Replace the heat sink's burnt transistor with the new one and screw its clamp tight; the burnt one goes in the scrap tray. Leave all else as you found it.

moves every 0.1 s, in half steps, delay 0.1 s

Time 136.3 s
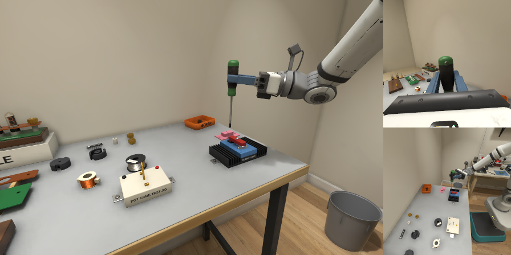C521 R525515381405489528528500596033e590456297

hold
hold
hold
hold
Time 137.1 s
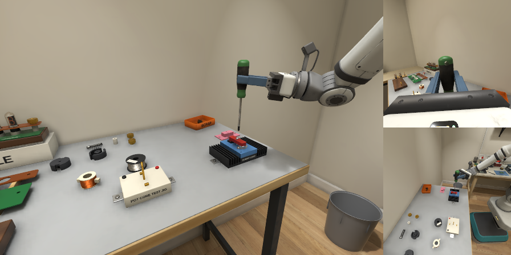C521 R528515377405489528528500596033e592456294

R503520488
R503518488
R502512492
hold
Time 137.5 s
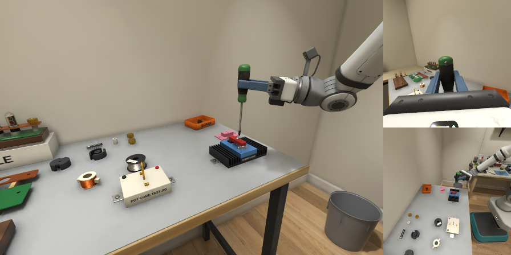C521 R529518375405489528528500596033e592457296

hold
R500500500
hold
R500502502
R499504504
R498506508
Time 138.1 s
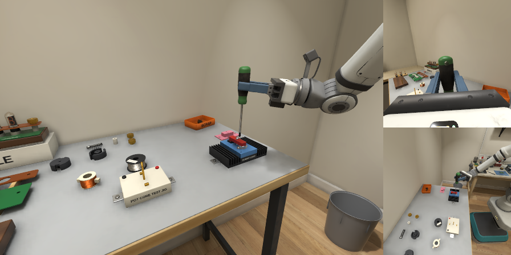C521 R529519375405489528528500596033e592457296

R496504507
R496504507
R496504507
R498506508
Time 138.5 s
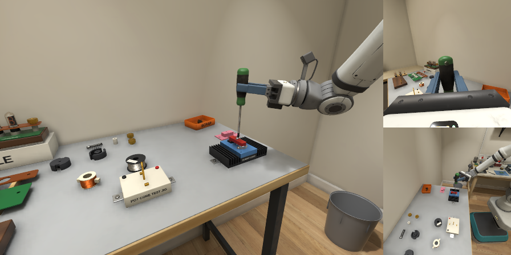C521 R528520377405489528528500596033e592457298

R498506508500498500500
R499506506
hold
R500500500
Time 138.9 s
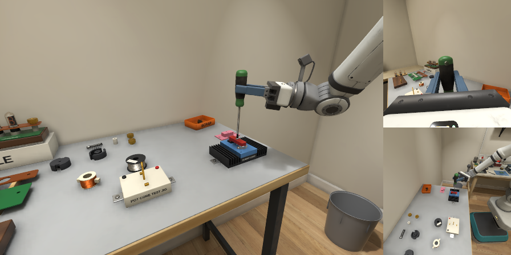C521 R528521378404489527527501596033e591458300

hold
hold
R500502502
R499504504
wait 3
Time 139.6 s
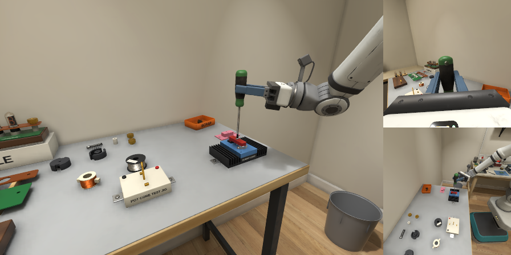C521 R527521378404488527527501596033e591459301

R500504500502514500500
R503506497502528500500
R503506497500536498500
R504506501498536500500
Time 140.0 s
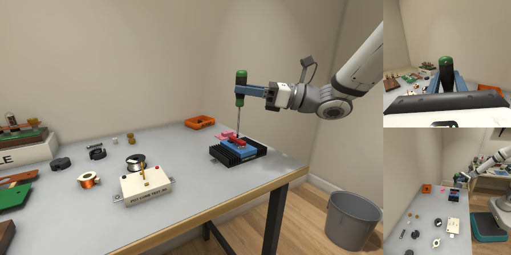C521 R528521378409487538539499592033e591457298

R501506502496536499500
R501506502496536499500
R501504502496534499500
R503504503498534501500
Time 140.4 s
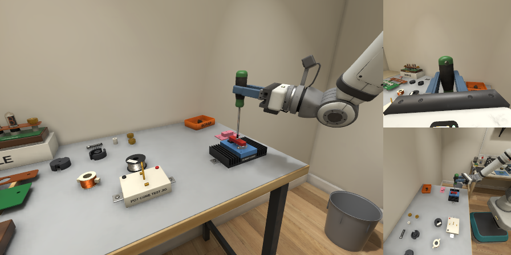C521 R528521378421488560560499580033e589455290

R504504501498536501500
R504504501498536501500
R503504503496536501500
R503504503496536501500
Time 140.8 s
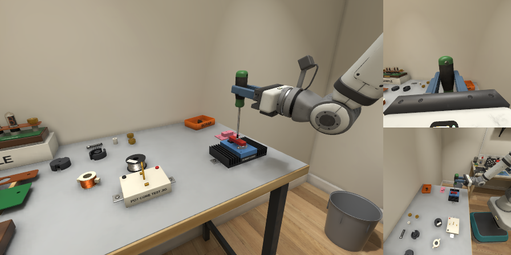C521 R529521379439487578579499561033e586453283

R504504501498536501500
R504504501498536501500
R504504501498536501500
R504504501498538501500
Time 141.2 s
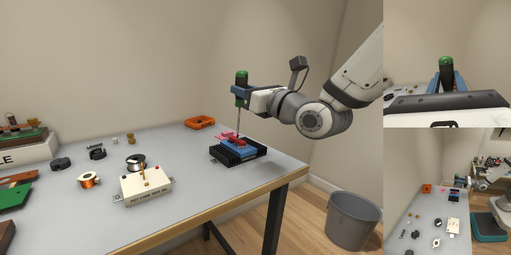C521 R529521379459487591591499541033e583453281

R504504501497538503500
R506504501497538503500
R504504501497536503500
R504504501498538501500
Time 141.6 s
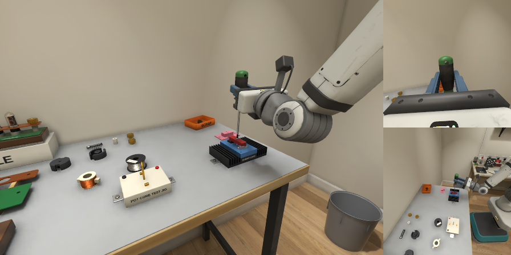C521 R530521380483488598598499517033e578454281

R504504499498538501500
R504504499499538504500
R506504500499538504500
R504504499500538502500
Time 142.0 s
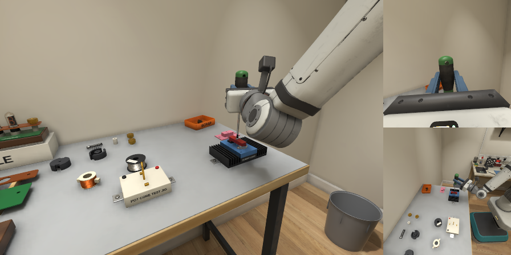C521 R531521380503488599600499496033e573455282

R504506499500538502500
R504506499500538502500
R504506499500540502500
R504506499500538502500
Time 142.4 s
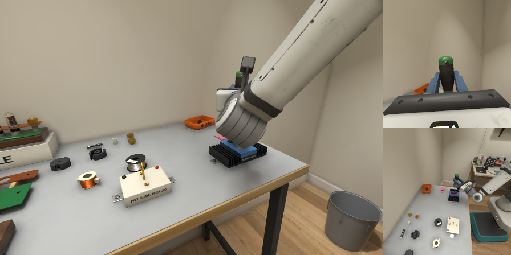C521 R531521379530488595595499470033e563459286

R504506501500526502500
hold
R502506500
hold
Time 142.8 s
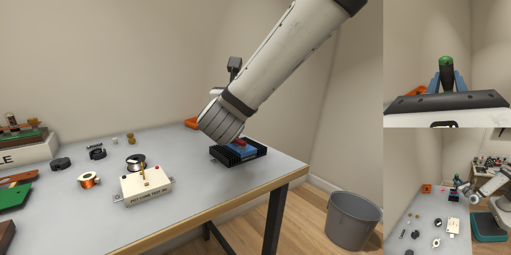C521 R532521379539488591592499461033e560461287

hold
R502500500500500502500
R501496502500496502500
R500486502500496502500
R500476500502496500500
R503466495503496503500
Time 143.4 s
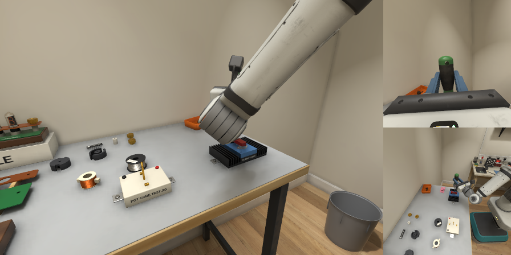C521 R532520380537489592593500463033e562460286

R507456487506496508500
R510446478506490516500
R511444472506482524500
R512452470503476528500
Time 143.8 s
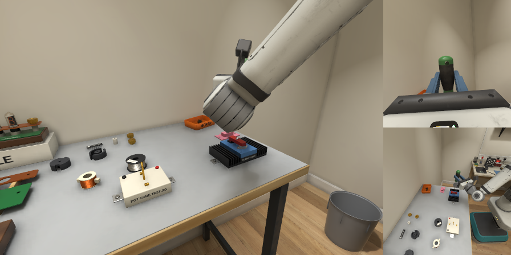C521 R533511377533488594594508468033e571455279

R507462471503474528500
R502476476501474527500
R504484478499472529500
R502492484495472530500
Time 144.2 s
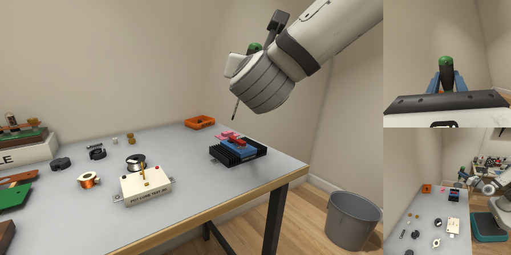C521 R534504371518491598595527485033e584451269

R503498486493474529500
R500504492491476529500
R500508494491476529500
R499512498486476530500
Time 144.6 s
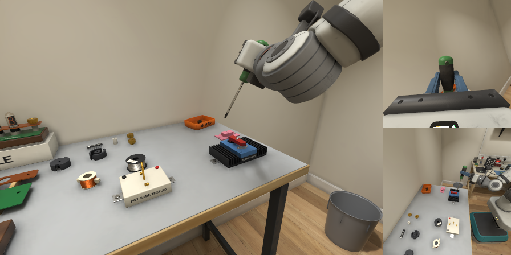C521 R534504369503498600590544499033e592450264

R496518501484478529500
R493522504482480529500
R490526506481480526500
R488530505477482525500
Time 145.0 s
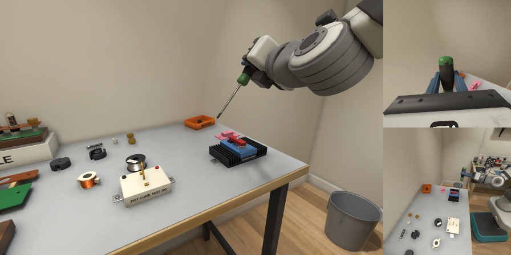C521 R533508369485508599577563507033e598450259

R486532505475484527500
R482536506471484524500
R480538505469486523500
R478542505468488521500
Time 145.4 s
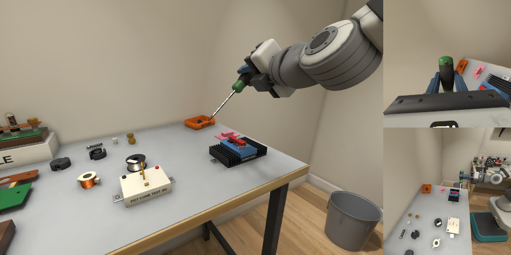C521 R531514370473519594566575503033e599450258

R477544502468488519500
R475546500467490516500
R476546498465492516500
R473548493464492513500
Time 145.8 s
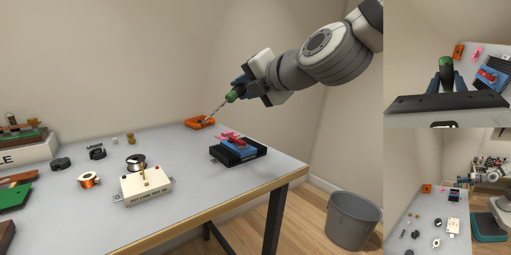C521 R526523371463535586555583490033e597450260

R473548491462492511500
R473550485461494509500
R473548483461496507500
R472548479462498505500
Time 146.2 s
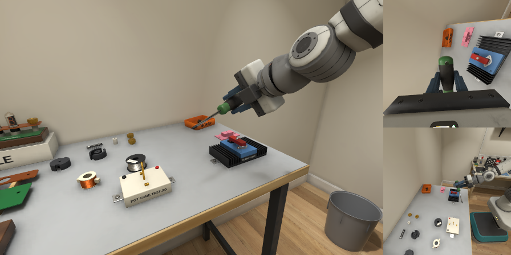C521 R521533369455553572549582471033e594450264

R472546474460498502500
R473544468459500500500
R476542465460500496500
R479540462461502492500
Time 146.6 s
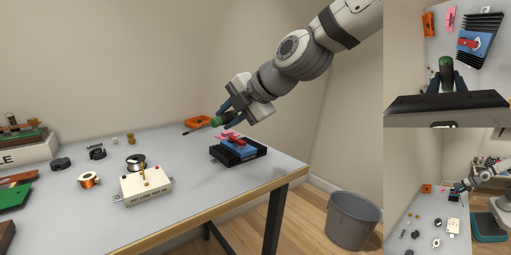C521 R515543363454571553548570447033e589451270

R478538457463504493500
R479532453464506489500
R482528448464506487500
R483522446466506481500
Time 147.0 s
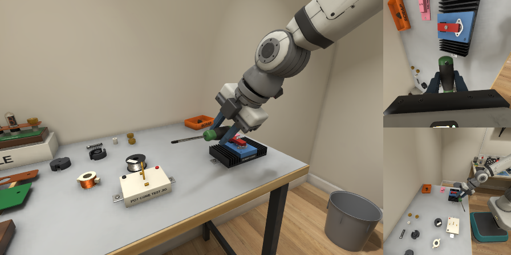C521 R511551355461586534550551430033e585452274

R485518445469508478500
R484512442472510474500
R486506443474510471500
R484500442479512468500
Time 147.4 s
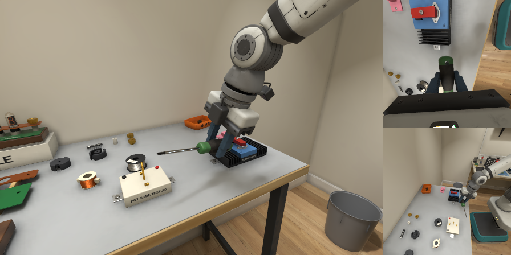C521 R508554343477596516552526419033e579453277

R480498441486512465500
R478498441492512465500
R479500445494510466500
R486502459497510470500
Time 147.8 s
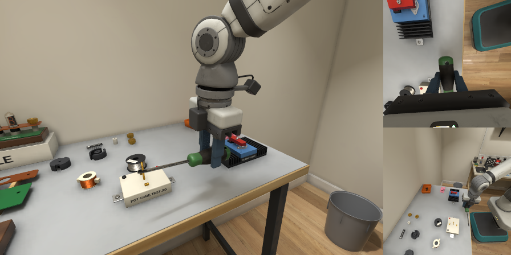C521 R504554333499600509549509413033e573455278

R492504473500508477500
hold
hold
hold
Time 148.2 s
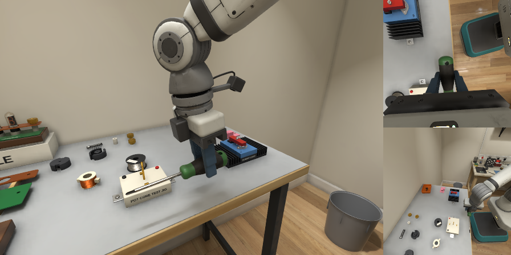C521 R502555327515598508545500411033e566457279

R500500500
hold
R496508501
R490526506
R482546512
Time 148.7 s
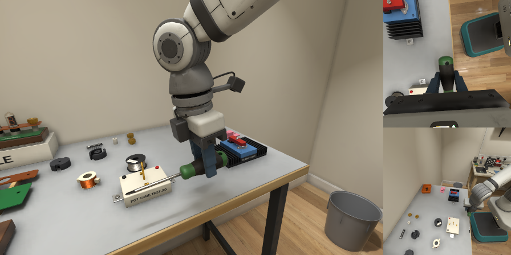C521 R502556327515599508545500411033e564457280

R480562515
R482564512
R490558506
R498544501
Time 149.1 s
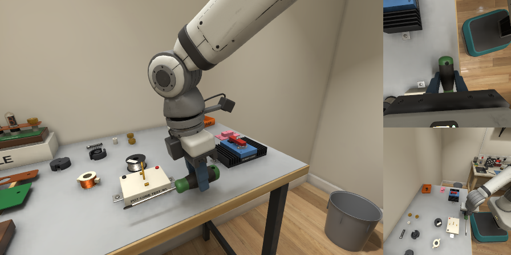C521 R499566330515599508545500411033e558461283

R500530500
R500520500500500500513
hold
hold
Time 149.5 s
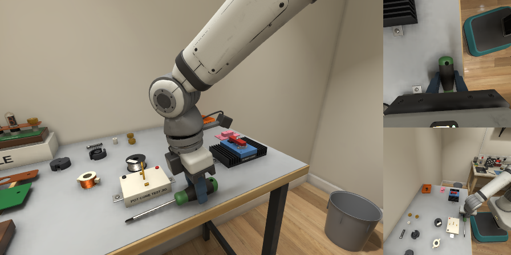C521 R498573330515599508545500411033e555463285

hold
hold
hold
hold
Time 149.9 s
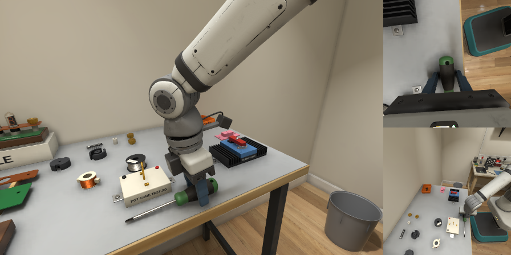C521 R498573330515599508545500411045e555463285

hold
R500484498
R500466498
R502446499
R505438497499500504524
R512436493503500511500
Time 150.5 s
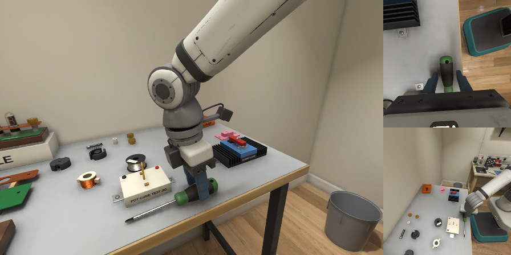C521 R498566330515599508545500411046e559460283

R520440485507500520500
R529448476510498527500
R533456475511498532500
R536460474510498534500
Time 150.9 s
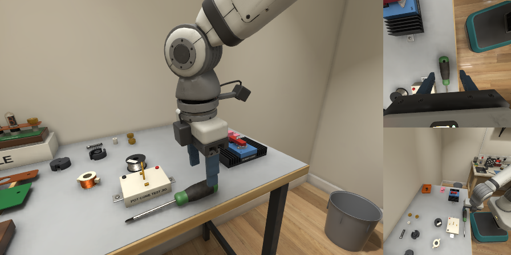C521 R503555326500599513545511412070e575453274

R536460474512498534500
R536460472512498534500
R534462473510498534500
R528468480508498527500
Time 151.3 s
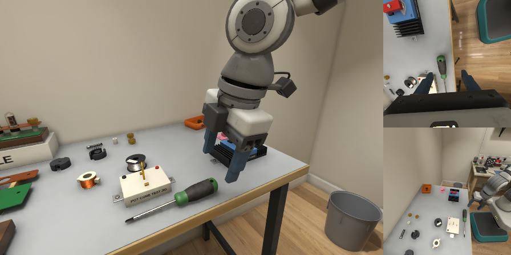C521 R510547321477595521542529414070e596450261

R520476487505498520500
R510488492504500509500
hold
R498500500500500500500
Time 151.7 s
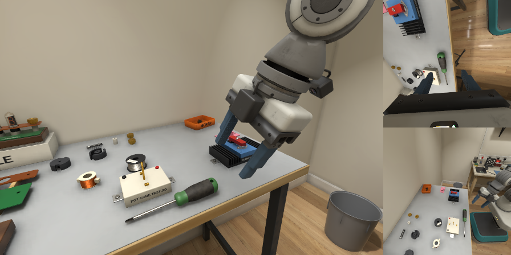C521 R513543318465591524538537415070e603450256

hold
hold
hold
hold
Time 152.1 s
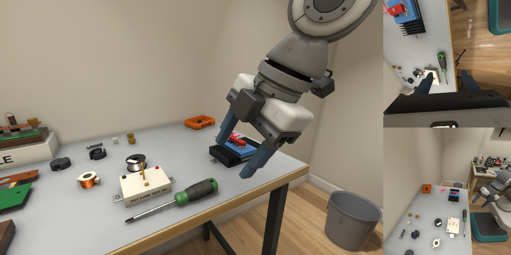C521 R513543318465591524538537415070e603450256

hold
hold
hold
hold
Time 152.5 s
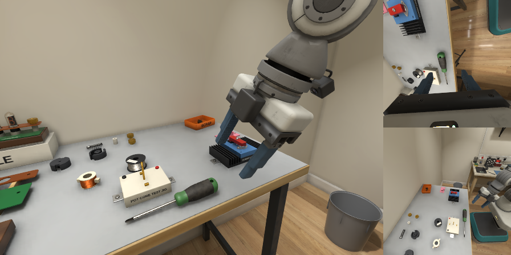C521 R513543318465591524538537415070e603450256

hold
hold
hold
hold
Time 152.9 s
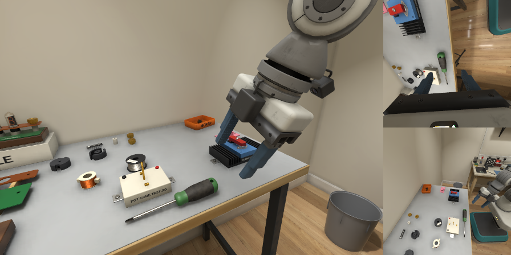C521 R513543318465591524538537415070e603450256

done
